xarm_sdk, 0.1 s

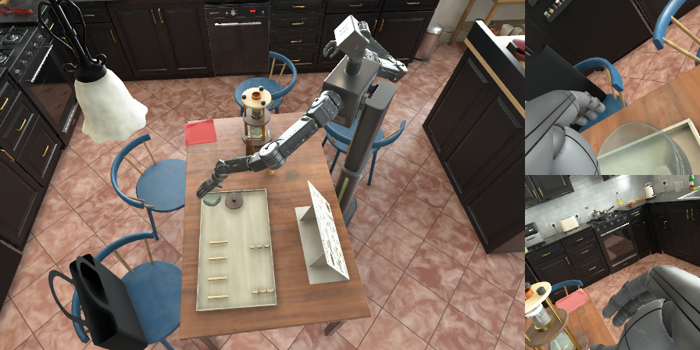R 301 -341 448, 8 86 -50, 100 -9 0, 27, tips 13 20 105, 18 59 106, 3 59 106, -11 60 102, -23 61 92. L 455 628 124, 0 0 -100, -57 -82 0, 81, tips 13 23 96, 17 -102 97, 3 -103 98, -10 -103 94, -24 -98 77. Base. Camera -268 1220 1516, 32 -49 -81, -84 -55 0
right.set_servo_cartesian([301.0, -341.2, 448.2, 180.0, -59.8, 85.0])
right.set_gripper_position(286)
right.move_thumb(12.6, 19.5, 104.6)
right.move_index(17.7, 59.1, 105.7)
right.move_middle(3.0, 59.3, 105.8)
right.move_ring(-10.6, 59.8, 102.5)
right.move_little(-23.1, 60.9, 92.2)
left.set_servo_cartesian([454.9, 628.2, 124.1, -179.9, 0.1, -35.0])
left.set_gripper_position(850)
left.move_thumb(12.9, 23.2, 96.0)
left.move_index(17.4, -101.8, 96.6)
left.move_middle(3.2, -102.6, 97.7)
left.move_ring(-10.5, -103.0, 94.1)
left.move_little(-23.7, -98.4, 77.5)
base.move(0.0, 0.0, 0.0)

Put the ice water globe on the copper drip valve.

right.set_servo_cartesian([301.0, -341.1, 448.2, 180.0, -59.8, 85.0])
right.move_thumb(12.5, 19.5, 104.6)
right.move_ring(-10.6, 59.0, 102.4)
left.set_servo_cartesian([453.8, 627.4, 100.9, -179.9, 0.1, -35.0])
left.move_thumb(12.9, 23.3, 95.9)
left.move_index(17.4, -101.2, 96.5)
left.move_little(-24.3, -100.2, 76.2)
base.move(-0.1, 0.1, 0.0)
